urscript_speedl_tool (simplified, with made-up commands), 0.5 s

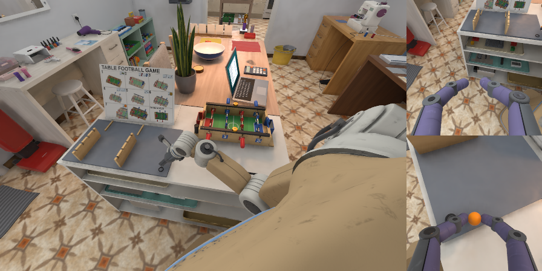R -162 608 410, -46 83 32, 57 0 82, 17, tips 0 -16 146, 0 17 146. L -542 439 -26, -7 64 76, 100 0 9, 17, tips 0 17 146, 0 -17 146. Base. Head -40 48. Camera 654, 0 74 67, 100 0 0

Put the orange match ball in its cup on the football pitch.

right: speedl(in_tool([0.027, 0.228, -0.039, 0.26, -0.01, -0.36]), a=5)
right: rq_move(250)
right: set_thumb([0.000, 0.000, 0.000])
right: set_index([0.000, 0.000, 0.000])
left: speedl(in_tool([0.000, 0.000, 0.000, 0.00, 0.00, 0.00]), a=5)
left: rq_move(220)
left: set_thumb([0.000, 0.000, 0.000])
left: set_index([0.000, 0.000, 0.000])
set_base([0.000, 0.000, 0.000])
set_head([0.00, 0.00])
